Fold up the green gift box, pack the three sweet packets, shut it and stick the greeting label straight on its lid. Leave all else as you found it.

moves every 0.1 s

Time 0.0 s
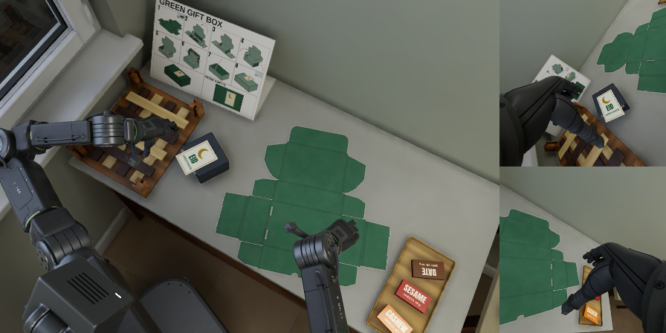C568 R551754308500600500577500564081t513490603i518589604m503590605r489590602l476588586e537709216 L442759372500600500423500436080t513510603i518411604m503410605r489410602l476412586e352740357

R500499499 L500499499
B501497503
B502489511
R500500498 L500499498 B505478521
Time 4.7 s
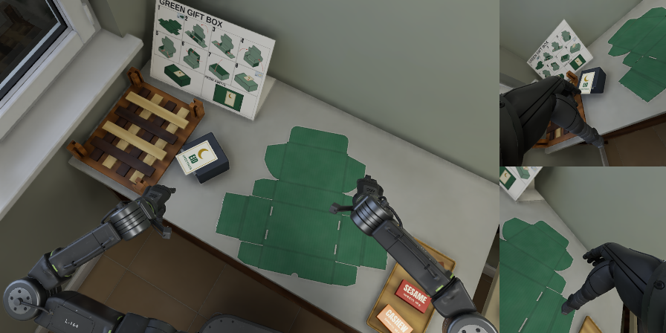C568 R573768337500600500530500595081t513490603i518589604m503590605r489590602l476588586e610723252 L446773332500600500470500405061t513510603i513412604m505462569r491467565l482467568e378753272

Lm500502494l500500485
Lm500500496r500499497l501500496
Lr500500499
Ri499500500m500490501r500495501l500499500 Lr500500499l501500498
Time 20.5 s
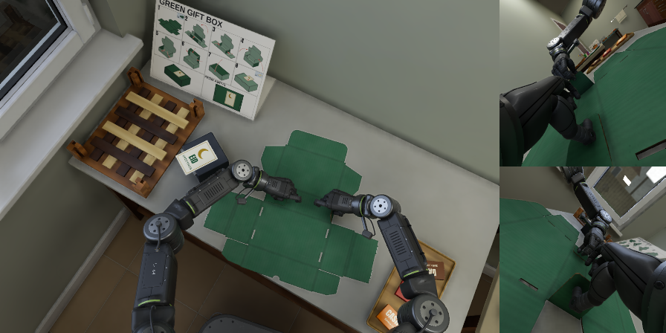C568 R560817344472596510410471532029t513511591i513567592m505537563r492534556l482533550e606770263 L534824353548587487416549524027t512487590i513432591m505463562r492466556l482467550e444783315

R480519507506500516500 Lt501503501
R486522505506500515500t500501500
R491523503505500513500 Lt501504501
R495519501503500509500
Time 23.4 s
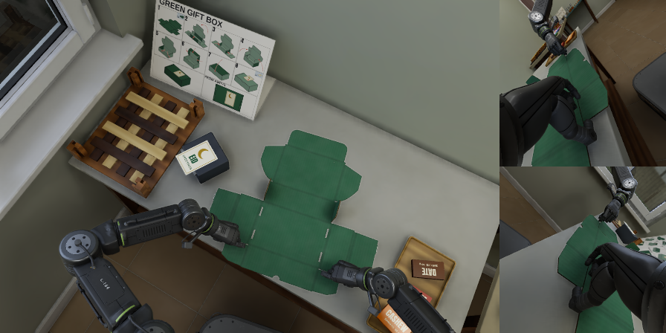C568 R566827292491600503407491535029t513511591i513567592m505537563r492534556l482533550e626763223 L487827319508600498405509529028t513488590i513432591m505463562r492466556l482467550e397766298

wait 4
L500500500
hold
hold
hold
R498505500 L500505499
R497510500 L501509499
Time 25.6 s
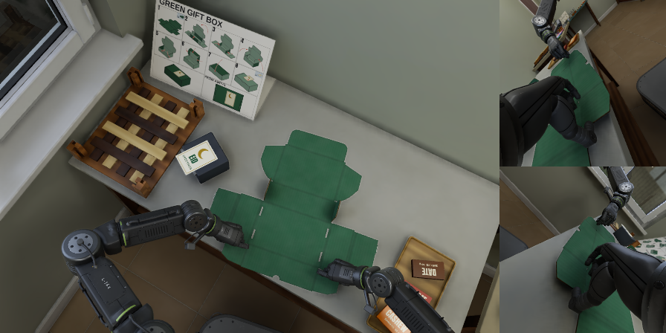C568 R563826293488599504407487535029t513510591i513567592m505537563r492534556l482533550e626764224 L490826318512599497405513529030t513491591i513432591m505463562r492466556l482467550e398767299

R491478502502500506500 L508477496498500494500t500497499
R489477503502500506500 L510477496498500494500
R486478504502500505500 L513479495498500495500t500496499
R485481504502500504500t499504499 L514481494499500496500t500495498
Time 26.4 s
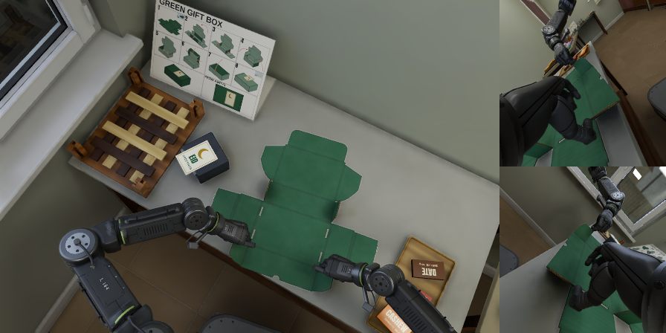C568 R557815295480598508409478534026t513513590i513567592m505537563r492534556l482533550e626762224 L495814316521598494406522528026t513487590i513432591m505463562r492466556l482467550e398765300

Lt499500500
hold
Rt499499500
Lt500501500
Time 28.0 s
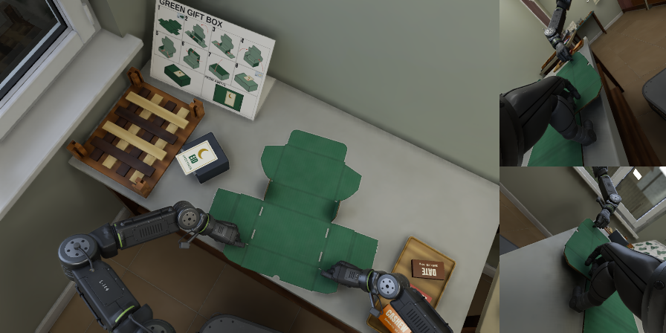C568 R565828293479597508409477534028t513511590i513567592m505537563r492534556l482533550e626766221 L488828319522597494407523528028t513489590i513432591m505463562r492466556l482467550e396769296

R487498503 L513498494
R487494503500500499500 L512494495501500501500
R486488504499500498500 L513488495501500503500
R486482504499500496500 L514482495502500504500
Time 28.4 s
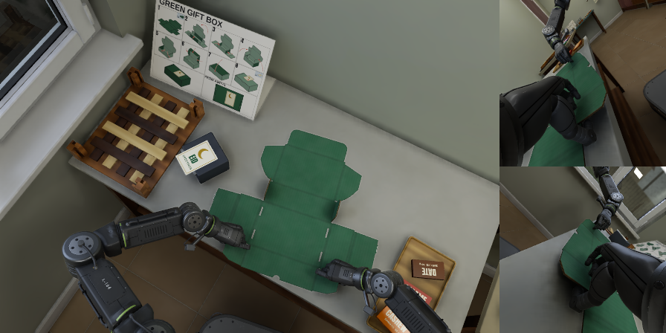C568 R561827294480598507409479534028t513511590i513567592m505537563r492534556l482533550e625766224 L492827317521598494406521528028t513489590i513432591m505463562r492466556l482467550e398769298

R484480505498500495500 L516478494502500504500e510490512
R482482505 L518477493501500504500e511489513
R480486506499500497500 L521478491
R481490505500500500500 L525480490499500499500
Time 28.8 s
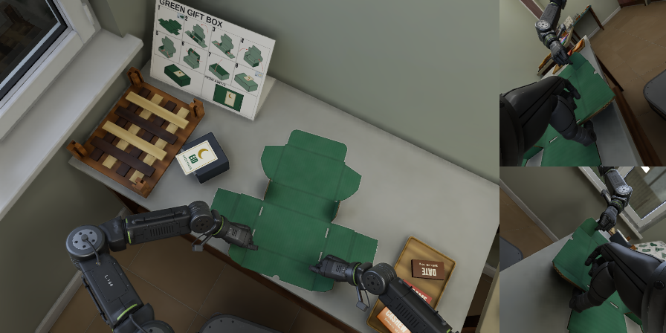C568 R555821296484599506408483535028t513511590i513567592m505537563r492534556l482533550e625764229 L498820315516599496406517528029t513489590i513432591m505463562r492466556l482467550e401766302

R485494504 L528485489499500495500
Rt501500500 L530490488497500490500
L530497488496500487500
L528504489495500484500
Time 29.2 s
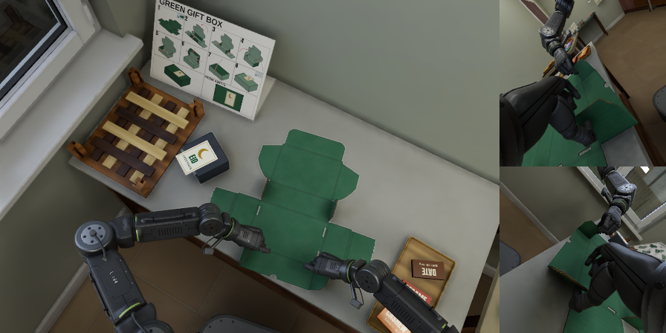C568 R552820297484599506408483535028t513511590i513567592m505537563r492534556l482533550e624764231 L506816313522597494407523528029t513489590i513432591m505463562r492466556l482467550e405768305

R499499499 L524512491495500483500
L519518493496499483500
R497496500 L514521494496499485500
R492490502501500501500t499500500 L509522496497499488500t501500500
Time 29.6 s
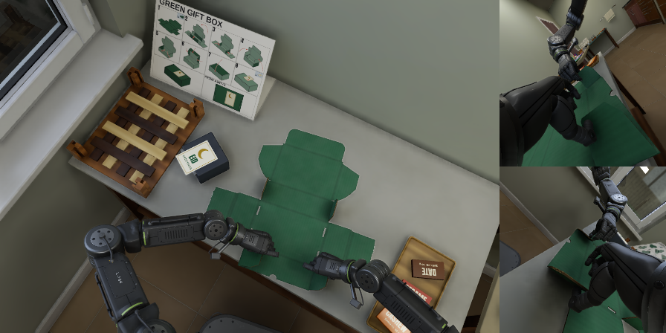C568 R552820297484598506408483535028t514511591i513567592m505537563r492534556l482533550e624764231 L515821310541590488413543526028t513489590i513432591m505463562r492466556l482467550e408777304

R485487505502500504500 L505518497497500491500
R478489507504500508500
R473496509505500512500e495510512
R472504509506500515500 L500506499e501503500
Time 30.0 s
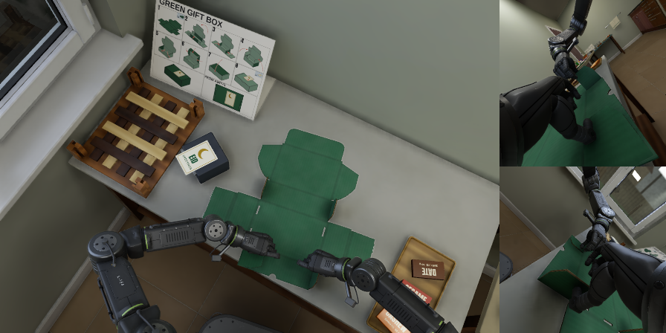C568 R545816299477597509409475534029t513511591i513567592m505537563r492534556l482533550e623765234 L516824309548587487417549525027t513487590i513432591m505463562r492466556l482467550e408782302

R475512509506500516500t500501500 Le501502500
R480518507506500516500 Lt501503501
R486522505505500515500
R491522503505501512500 Lt501504501
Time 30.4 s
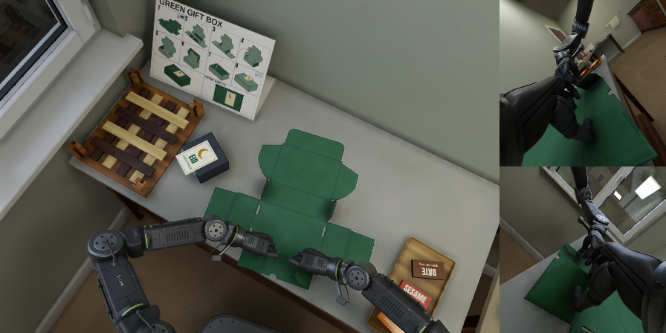C568 R538821302460591514415458531028t512512591i513567592m505537563r492534556l482533550e621773235 L516824309547587487416549525026t513487591i513432591m505463562r492466556l482467550e408781302

R495518502504501509500 Lt500505500
hold
Rt500499500
Lt500506500
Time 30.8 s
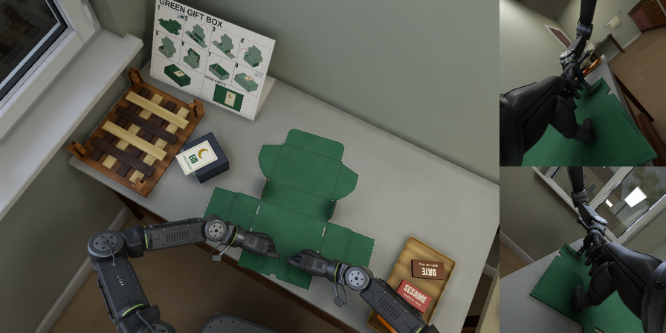C568 R536825302454587518419450531027t513512590i513567592m505537563r492534556l482533550e619779233 L516824309547587487416549525026t513487590i513432591m505463562r492466556l482467550e408781302

R499503500t501498500
Lt501507500
R499501499 L500504499
R501492499499500500500t501497500 L495496501500500499500t501508500
R504480498499500499500 L489485504500500501500
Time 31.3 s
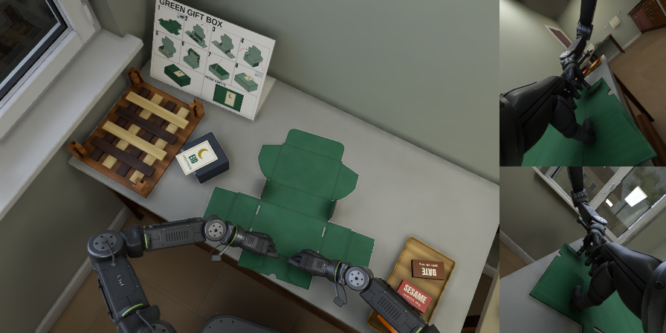C568 R537824302454587517419451531028t513511591i513567592m505537563r492534556l482533550e620779233 L516824309547587487416549525029t513489591i513432591m505463562r492466556l482467550e408781302

R511464496498500496500 L479469507501500503500
R519454492497500492500 L469457510502501506500t500504499
R533461488496500488500e514460484 L458461514503501510500t500500499
R546474486495500486500t500501500 L450472518504500514500t500496499
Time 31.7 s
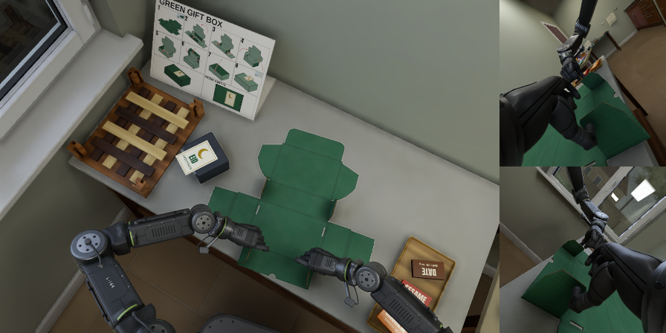C568 R544812300462592515414460532029t514510591i513567592m505537563r492534556l482533550e623769230 L505812313540591489413542526033t513494591i513432591m505463562r492466556l482467550e401773300

R557488487494501487500 L445484524504499514500t500495499
R562496490494502488500t499501500 L443494530503498514500e478476485
R563504497495502490500 L446502537503498512500
R562510505496502490500 L451508543503498511500
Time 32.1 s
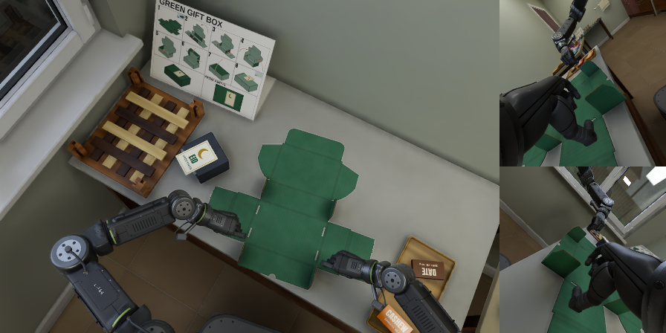C568 R564810298475596510411473536028t513511591i513567592m505537563r492534556l482533550e626762221 L487810323527596493408528526029t513489590i513432591m505463562r492466556l482467550e394765295

R561515514496502491500 L458514550503498511500
R559520520496503490500 L463519554503497511500
R555526523496503490500 L469526554503497511500
R548531522496503490500e496506523 L474531549503497510500
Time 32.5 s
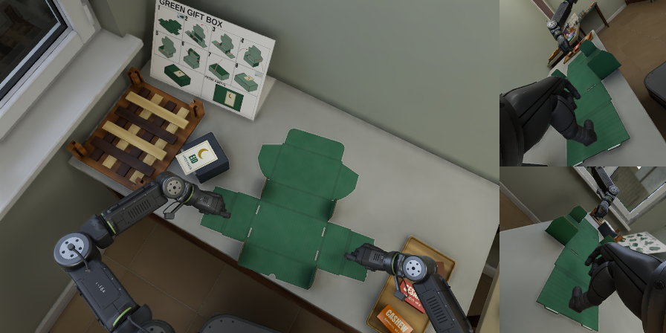C568 R581816303484598507410482539028t513511591i513567592m505537563r492534556l482533550e626763223 L476816338518598496405518524029t513489590i513432591m505463562r492466556l482467550e395765297

R534533517496502492500e496506521 L482533537502498509500
R521530512498502494500 L490531524502498507500
R510521506499501496500 L496522512e510506507
R504511503 Le506500505
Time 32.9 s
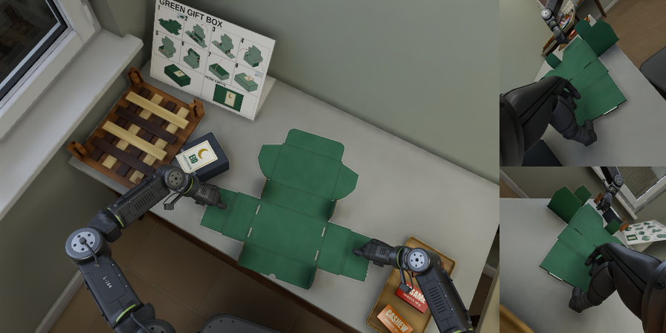C568 R590826308491600504410490542028t513511591i513567592m505537563r492534556l482533550e625765228 L472826348510600498403510522029t513489590i513432591m505463562r492466556l482467550e400769301

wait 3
R500500499 L500500499
hold
hold
R500499498
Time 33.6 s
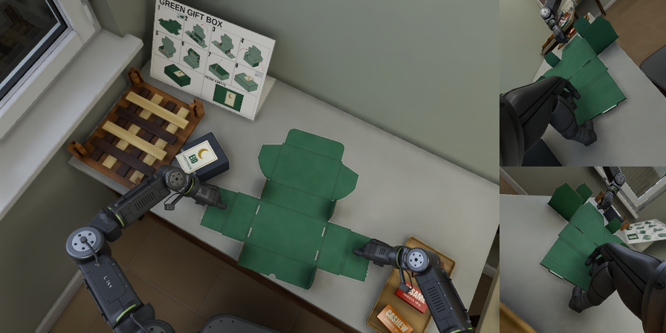C568 R591827308492600504410491542028t513511591i513567592m505537563r492534556l482533550e625765229 L472827349509600498403509522029t513489590i513432591m505463562r492466556l482467550e400768301

hold
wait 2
R498505499 L500505499
R496509500 L501510498
R495510500 L503510498
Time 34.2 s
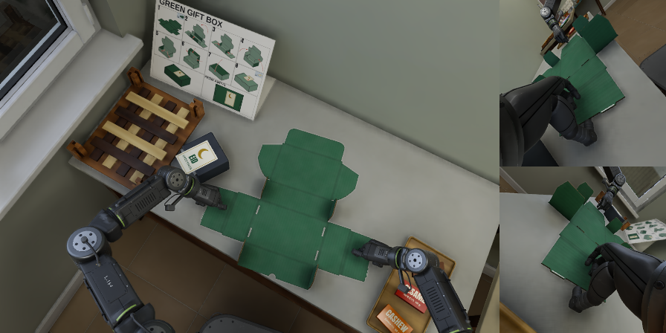C568 R590828308492600504410491542028t513511591i513567592m505537563r492534556l482533550e625765229 L472829348509600498403509522029t513489590i513432591m505463562r492466556l482467550e401768301

R494506501 L504506498
R493502501 L506502497
R492500501 L507501496
R494500501 L506501497
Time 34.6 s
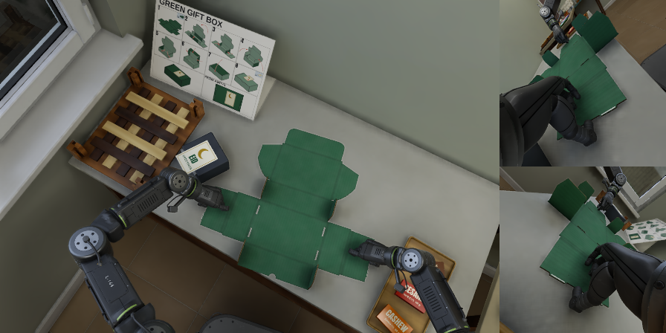C568 R588829308492600504410491542028t513511591i513567592m505537563r492534556l482533550e624766230 L474829348509600498403509522029t513489590i513432591m505463562r492466556l482467550e401769302

L504500498
R498497500 L503498498500500499500
R497494500501500502500 L502494498500500498500t500499500
R497489500502500504500 L502490498499500496500
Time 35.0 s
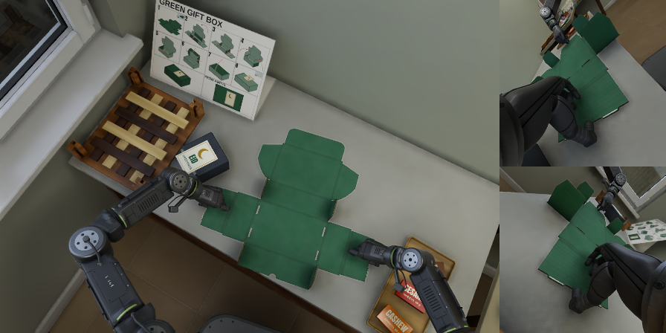C568 R588829309491600504410490542030t513510591i513567592m505537563r492534556l482533550e624766230 L474829348510599498403510522030t513491591i513432591m505463562r492466556l482467550e401769302

R496485500502500505500 L502485497499500495500
R495481500503500505500t501502499 L504481497498500494500t500497499
R493478501503500506500t501503498 L507478496499500494500
R490476502503500506500 L510476495498500494500
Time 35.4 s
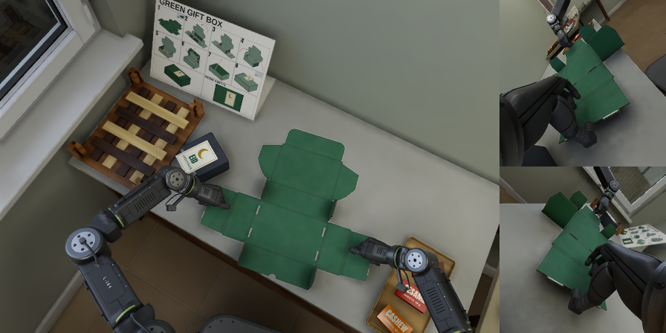C568 R587824309486599507410485541031t513508592i513567592m505537563r492534556l482533550e625765228 L475824347515599497404515522031t513491592i513432591m505463562r492466556l482467550e400768301

R486474504503500506500t500505498 L514474494499500494500t500495498
R481475506502500505500t500505498 L519475492499501494500
R478478507502500504500t500506498 L522478491499501495500t500494497
R481486506t500506498 L518485493
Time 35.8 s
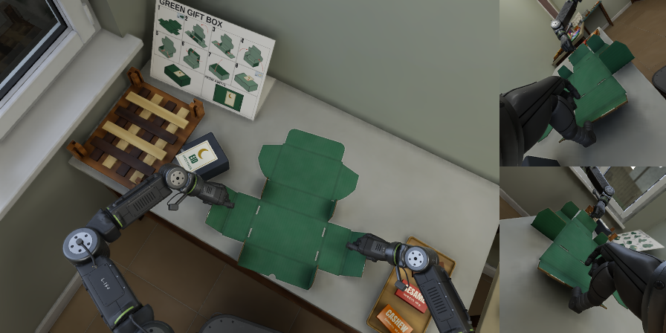C568 R582814311481598509411479541028t513511590i513567592m505537563r492534556l482533550e625764228 L480814345521598497405521522028t512489590i513432591m505463562r492466556l482467550e400767301

R487494504 Lt501495498
R494500502500499502500 L506500498
L504502499499500499500
Rt499499500 Lt500501500
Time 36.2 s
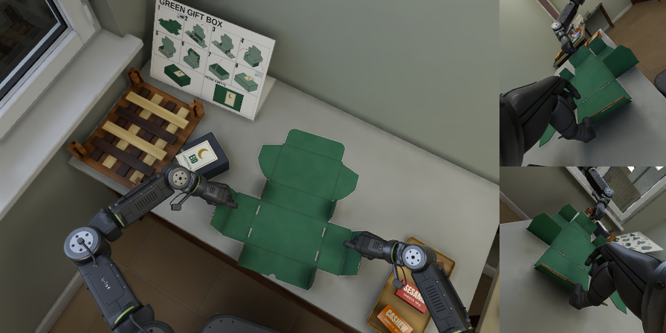C568 R580813311480598510411478541025t514515589i513567592m505537563r492534556l482533550e625764229 L482813345522598496405522522024t513485589i513432591m505463562r492466556l482467550e400767302

Rt499498500 Lt500502500
Rt499498500 Lt500503501
Rt499498500 L501503499
Rt499498500 Lt500503500
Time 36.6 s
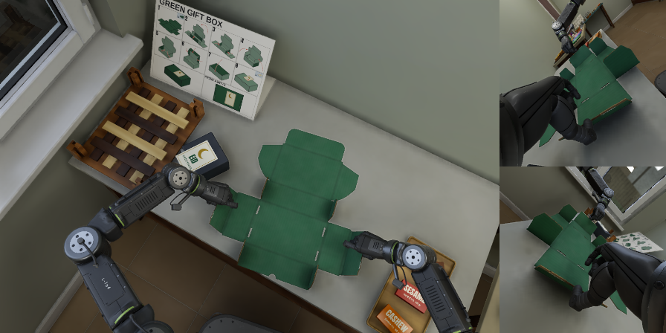C568 R580813311480598509411478541027t513512590i513567592m505537563r492534556l482533550e625764229 L482813345522598496405522522027t513488590i513432591m505463562r492466556l482467550e401767302

Lt500502500
Rt499499500
hold
hold
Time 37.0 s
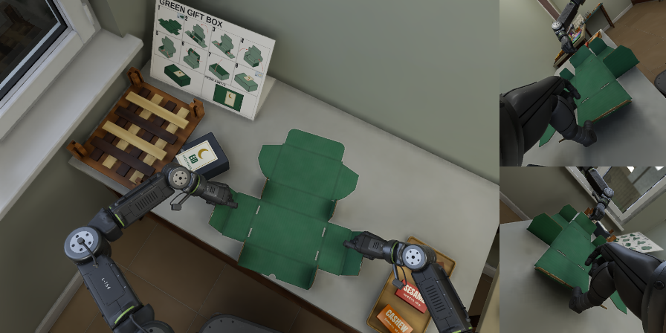C568 R580813311480598509411478541029t513510591i513567592m505537563r492534556l482533550e625764229 L482813345522598496405522522029t513490591i513432591m505463562r492466556l482467550e400767302

R508503497 L491504502
R518505493 L482506506
R522511492 L477511507
R521515491t501500500 L478514506
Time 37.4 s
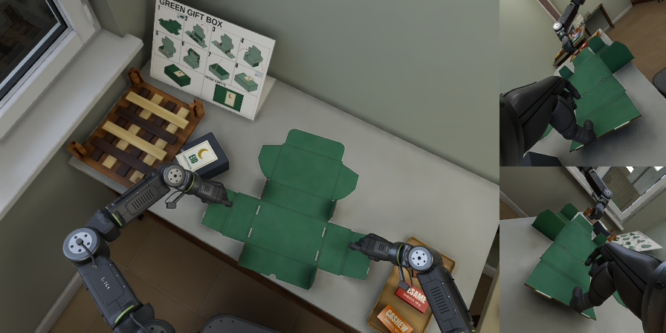C568 R585815310479597509411477541028t512511590i513567592m505537563r492534556l482533550e625764227 L477815347522597495405523522029t513489590i513432591m505463562r492466556l482467550e399767300

R518519491 L481519505
R516522493e500504498 L483523505e501504499
R511528496e498507502 L488528504
R506531498e497510506 L494531502
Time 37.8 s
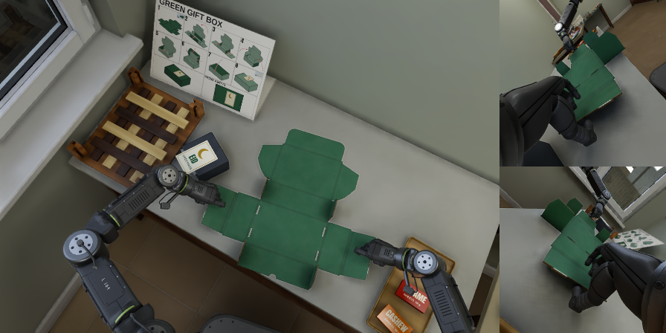C568 R590823308479597509412477541029t513511591i513567592m505537563r492534556l482533550e625766226 L472823348522597495405523522029t513489590i513432591m505463562r492466556l482467550e399769300

R499526500e497509507 L501525499
R494515501 L506515498
R490506503 L510506495
R487500503 L512500495
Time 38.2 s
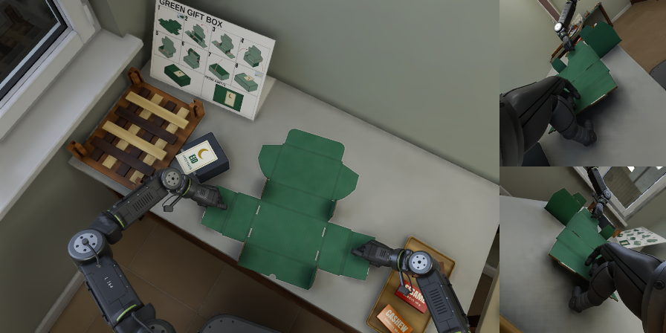C568 R588828309479597509411477541029t513511591i513567592m505537563r492534556l482533550e624768228 L474828348522597495405523522029t513489590i513432591m505463562r492466556l482467550e400771300

R486495503 L513494494
R487489504 L513489495
R488482504 L512483495
R488477503 L512478495
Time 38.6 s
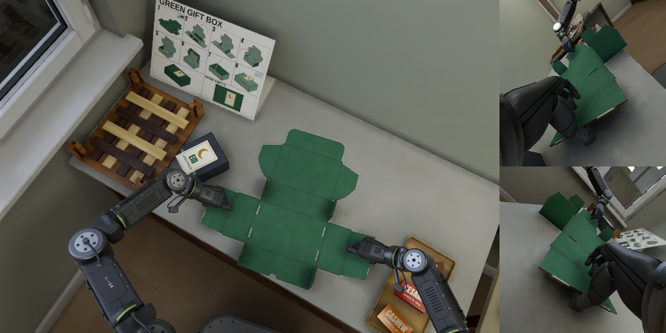C568 R584825310480597509411478541029t513511591i513567592m505537563r492534556l482533550e624767229 L478825346522597495405522522029t513489590i513432591m505463562r492466556l482467550e401771301

R488475503 L511475495
R487474503 L512473494
R485474504501500502500 L515474493499500498500
R482474505502500504500 L517474493499500496500t500499500
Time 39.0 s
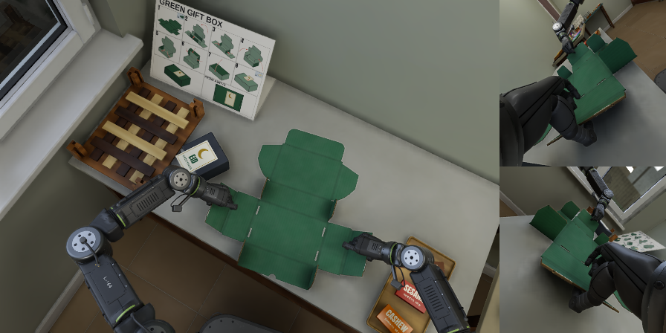C568 R580818311479597509411477541029t513511591i513567592m505537563r492534556l482533550e625765229 L482818345522597495405523522029t513489591i513432591m505463562r492466556l482467550e401768301

R480474506502500505500t500501500 L519475492499500494500
R479475507503500505500 L521475492499500494500
R477477507503500505500 L523476491499500494500e505496505
R474478508503500506500 L525478490499500494500e507495507
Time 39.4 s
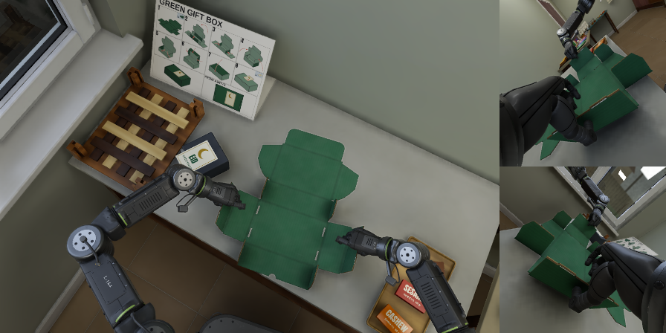C568 R572809314473596513413471540028t513511591i513567592m505537563r492534556l482533550e624764231 L490809342529596494407530521028t513489591i513432591m505463562r492466556l482467550e402767302

R473479508502500506500e498496511 L526479490498500494500
R472481508502500506500 L526481490498500494500
R473484508502500505500 L526484490498500494500
R473487509503500505500 L527487489499500495500
